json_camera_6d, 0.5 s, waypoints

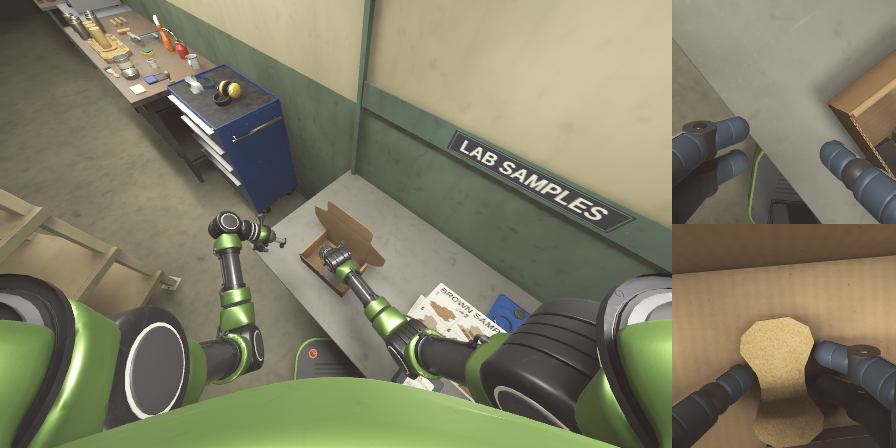R -4 175 1012, 17 39 90, 74 55 -38, 39, tips 0 -28 145, 12 28 147, -12 27 146. L -245 87 874, 8 40 91, 99 -11 -4, 44, tips 0 31 146, 12 -30 146, -12 -30 147. Base. Head 0 58. Camera 974, 0 -53 -85
{"right": {"position": [-0.004, 0.175, 1.012], "rotation": [0.649, -0.736, 0.193, 0.740, 0.553, -0.382], "gripper": 0.039, "thumb": [0.000, -0.028, 0.145], "index": [0.012, 0.028, 0.147], "middle": [-0.012, 0.027, 0.146]}, "left": {"position": [-0.245, 0.087, 0.874], "rotation": [-0.088, -0.911, 0.403, 0.993, -0.115, -0.041], "gripper": 0.044, "thumb": [0.000, 0.031, 0.146], "index": [0.012, -0.030, 0.146], "middle": [-0.012, -0.030, 0.147]}, "base": [0.000, 0.000, 0.000], "head": [-0.001, 1.012]}

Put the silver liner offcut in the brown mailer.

{"right": {"position": [-0.005, 0.132, 0.943], "rotation": [0.649, -0.736, 0.193, 0.740, 0.553, -0.382], "gripper": 0.040, "thumb": [0.000, -0.031, 0.145], "index": [0.012, 0.030, 0.147], "middle": [-0.012, 0.030, 0.146]}, "left": {"position": [-0.245, 0.087, 0.874], "rotation": [-0.088, -0.911, 0.403, 0.993, -0.114, -0.041], "gripper": 0.044, "thumb": [0.000, 0.031, 0.146], "index": [0.012, -0.029, 0.147], "middle": [-0.012, -0.030, 0.146]}, "base": [0.000, 0.000, 0.000], "head": [0.007, 1.013]}
